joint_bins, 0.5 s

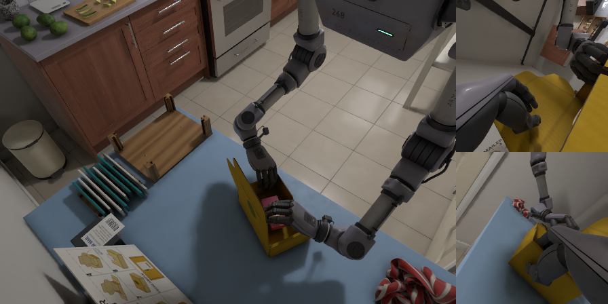R joints -20 -1 95 62 -68 -104, 268 -83 39, 20 34 -92, 15 92 37, 3, tips 16 42 121, 22 60 125, 5 59 125, -12 58 123, -31 62 110. L joints -2 4 64 120 -74 -143, 391 38 124, 60 -70 -38, 1 48 -88, 13, tips 15 -33 124, 22 -61 125, 5 -61 126, -12 -61 122, -31 -62 110. Torso joints 736. Base. Camera 730 317 963, -38 -51 -78, -76 65 -6

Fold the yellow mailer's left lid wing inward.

128 128 128 128 128 128 0 128 128 128 128 128 128 128 128 128 128 128 128 128 128 128 136 127 121 123 124 132 35 128 128 128 128 128 128 128 128 128 128 128 128 128 128 128 128 128 128 128
